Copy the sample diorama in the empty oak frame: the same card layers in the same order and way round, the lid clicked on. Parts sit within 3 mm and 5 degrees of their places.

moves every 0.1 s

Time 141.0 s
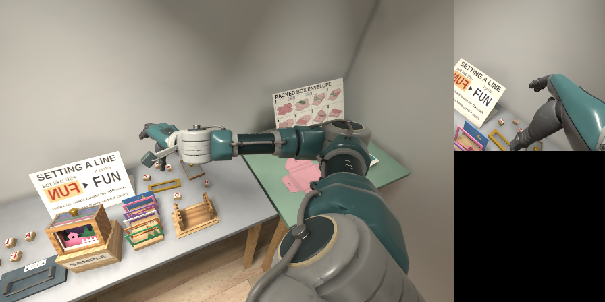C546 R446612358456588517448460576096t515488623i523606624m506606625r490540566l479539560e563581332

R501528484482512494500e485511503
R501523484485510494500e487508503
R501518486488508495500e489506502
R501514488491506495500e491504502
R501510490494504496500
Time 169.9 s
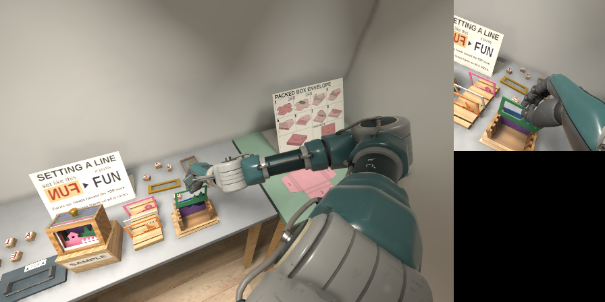C546 R471644348462592492458491590000t515541625i523555625m506553626r490542556l478542551e578573325

R501510498
R501509499
R499508499501500497500
R495507497502500494500
R493506495503500493500
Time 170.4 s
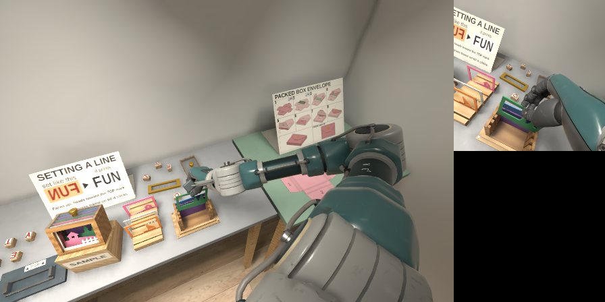C546 R471649348466594493457491590000t515541625i523555625m506553626r490542556l478542551e576578325

R493506495503500494500
hold
R499501498
hold
hold
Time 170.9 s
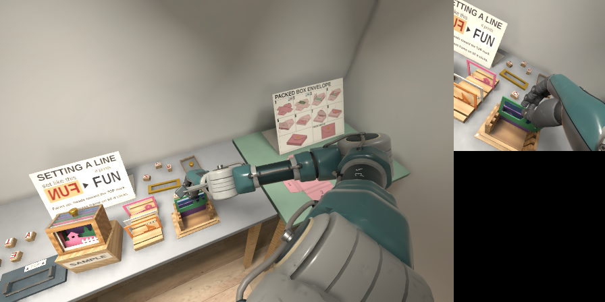C546 R470651347471596495456491590000t515541625i523555625m506553626r490542556l478542551e574583325

R500511499
R500522499t500507498i499497499m500496499r500501500
R500525498500499500500t500502499i500499499m500499499
R500521499t500499500i500501500m500501500r500499500
R500517498t500499500i500501500r500499500
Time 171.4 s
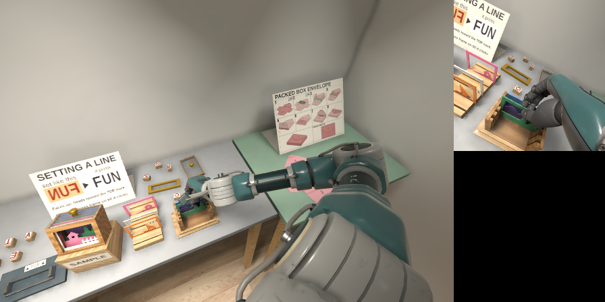C546 R470661347471596495456491589000t515540625i524556625m507554626r490542556l478542551e573588323

R500513498t500498500i500502500m500502500
R500507498t500498500i500503500m500503500
Rt500497500i500503500m500503500
Rt500497500i500501500m500504500
Ri500499500
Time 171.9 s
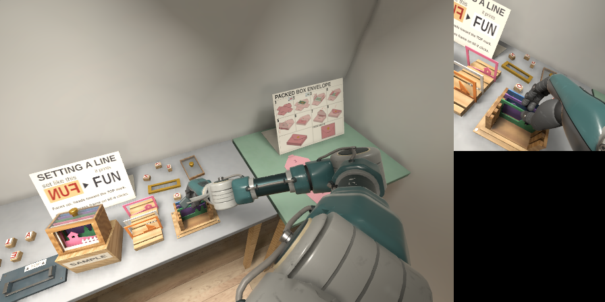C546 R470663347471596495456491589007t515536625i523559625m506557625r490542556l478542551e572591322

R499498499t500497500i500499500m500505501r500500501l500500501
R497490500t500497500i500502500m500506501r500500503l500498504
R491482502m500506501r500499504l500499503
R477485506500501500500m500502500r500499507l501498505
R462494509500502501500m500499499l500500503e472523505
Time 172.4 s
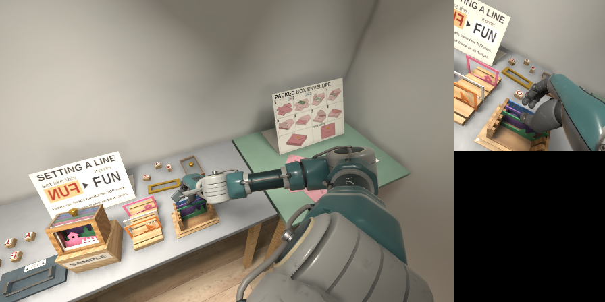C546 R463658349471595495457491590014t515533625i524560625m506563626r491541562l478540556e570591323

R452501511500502502500r500499504l500500503
R450502513501502502500m500498500l500500502
R452503512r500500502l501499503
R456502511501502501500l501499502
R464501509501502502500
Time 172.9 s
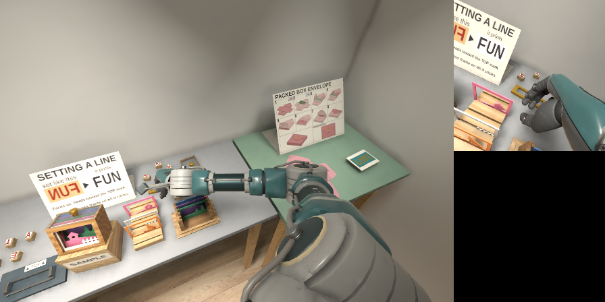C546 R439660356468595496460490591013t515533625i524560625m506561625r491540566l479539560e549606324

R475501506
R487500503
hold
hold
hold
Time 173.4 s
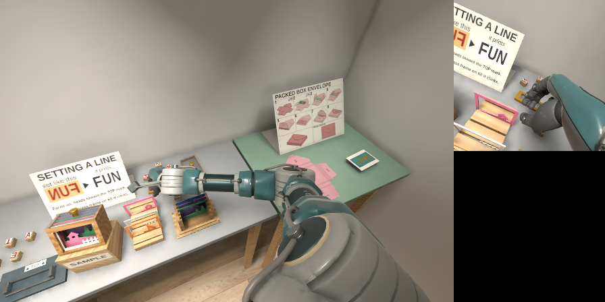C546 R434660357467594497461489591013t515533625i524560625m506561625r491540566l479539560e542609324

R493500495501501496500
R485502492503501492500e476504502
R477503489504501489500
R475504489505502487500
R474504488506502487500
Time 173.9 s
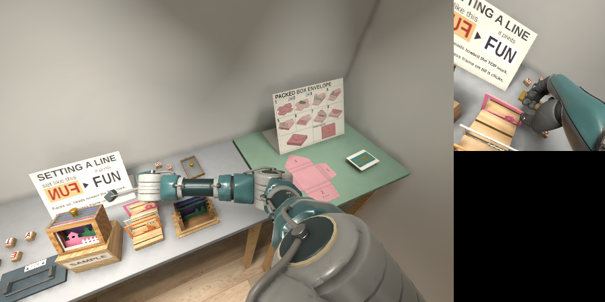C546 R426662354483598503461490592013t515533625i524560625m506561625r491540566l479539560e530612324

R476505488506502487500
R481507491504501490500
R487510494503501493500
R494512498
R498511499
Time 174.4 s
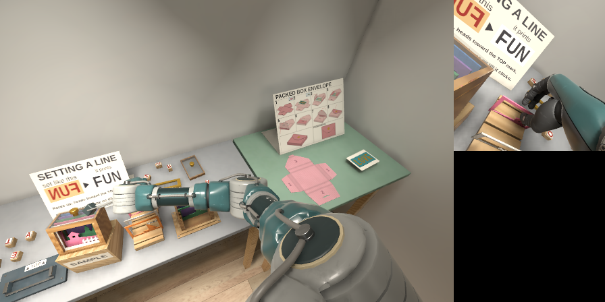C546 R419667352496600509462490592013t515533625i524560625m506561625r491540566l479539560e515614320

R500507499
hold
hold
Rt500504500i500498500m500497500
Rt500506500i500496500m500495500
Rt500506500i500496500m500494500
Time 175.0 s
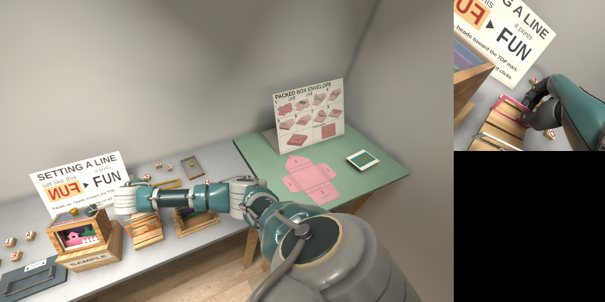C546 R419668352496600509462490592006t515537625i524558625m506557626r491540566l479539560e514615320

Rt500506500i500495500m500494500
Rt500505500i500495500m500494500
Rt500502499i500495500m500499499
Rt500505498i500499499m500498498
Rt501510497i499499499m499496498r499500498l500500498
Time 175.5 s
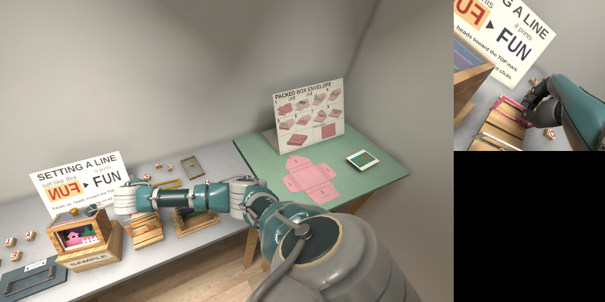C546 R419668352496600509462490592000t515540625i524554625m507554625r491540566l479539560e514615320

Rt501512496i499498498m499495498r499500497
R500497498t501510497l501500497
R500486499i499496498m500494497r500500497
R500473499r500500497l501501497e501490510
R501461499i499496499
